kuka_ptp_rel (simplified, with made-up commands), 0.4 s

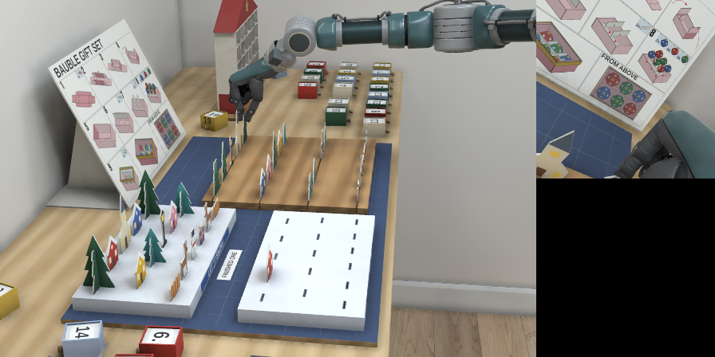R joints 74 48 -72 49 66 -44 18, 745 -443 85, 12 -2 -99, 97 -22 12, 0, tips 15 37 125, 17 50 125, 6 44 73, -10 41 65, -21 39 59. Torso joints 669. Base. Camera 498 1237 654, 11 -91 -39, -99 -11 -2

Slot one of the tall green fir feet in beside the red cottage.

PTP_REL {A1 1.69, A2 0.86, A3 0.35, A4 2.02, A5 -0.58, A6 -2.53, A7 0.79}
GRIP(0.2)
SET_thumb({thumb_x 1.4, thumb_y 3.4, thumb_z -1.2})
SET_index({index_x 0.2, index_y -1.6, index_z -0.7})
SET_middle({middle_x 0.0, middle_y 0.1, middle_z -2.7})
SET_ring({ring_x 0.0, ring_y 0.0, ring_z -2.6})
SET_little({little_x 0.8, little_y 0.0, little_z -2.2})
